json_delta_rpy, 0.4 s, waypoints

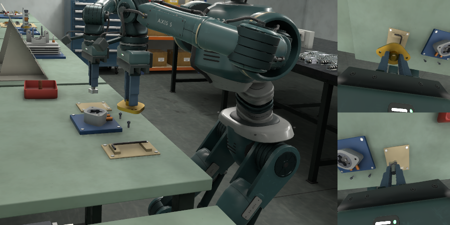R 424 -165 90, 0 0 -100, 10 -100 0, 12. L 418 212 138, 0 1 -100, -1 -100 -1, 25. Base. Camera 735 1183 417, -38 -88 -29, -92 38 7

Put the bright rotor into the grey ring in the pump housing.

{"right": {"position": {"x": 23.4, "y": 126.6, "z": 18.2}, "rotation": {"roll": 0.1, "pitch": 0.3, "yaw": -9.4}, "grip": 0.00}, "left": {"position": {"x": 0.2, "y": 0.1, "z": 0.1}, "grip": 0.00}, "base": {"forward": -0.1, "left": -0.1, "turn_left": 0.0}}
